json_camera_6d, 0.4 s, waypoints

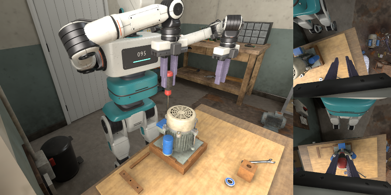R 86 -58 648, 2 87 49, 88 -26 41, 29. L 360 -83 800, 2 87 49, 83 -29 48, 30. Base. Camera 597, -2 -87 -49
{"right": {"position": [0.086, -0.058, 0.648], "rotation": [-0.481, -0.420, 0.769, 0.876, -0.256, 0.409], "gripper": 0.029}, "left": {"position": [0.360, -0.083, 0.800], "rotation": [-0.563, -0.393, 0.727, 0.826, -0.294, 0.481], "gripper": 0.030}, "base": [0.000, 0.000, 0.000]}

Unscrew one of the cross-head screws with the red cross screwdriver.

{"right": {"position": [0.086, -0.056, 0.648], "rotation": [-0.893, -0.201, 0.403, 0.449, -0.449, 0.773], "gripper": 0.000}, "left": {"position": [0.360, -0.083, 0.800], "rotation": [-0.563, -0.393, 0.727, 0.826, -0.294, 0.481], "gripper": 0.030}, "base": [0.000, 0.000, 0.000]}
